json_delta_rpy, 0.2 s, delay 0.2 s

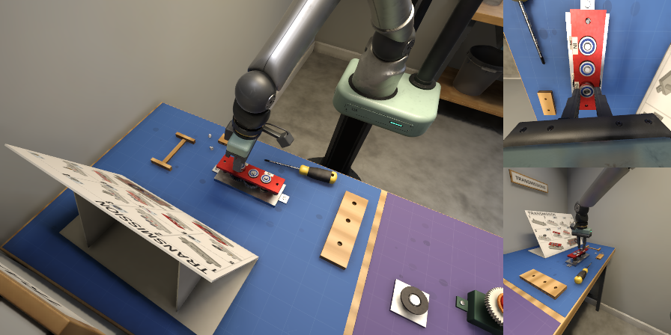R 576 -226 937, 2 -12 -99, 99 11 0, 24. Camera 977 -17 1496, -56 -25 -79, -45 89 5

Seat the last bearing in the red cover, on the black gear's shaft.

{"arm": {"position": {"x": 0.1, "y": 0.2, "z": -3.5}, "grip": 0.00}}
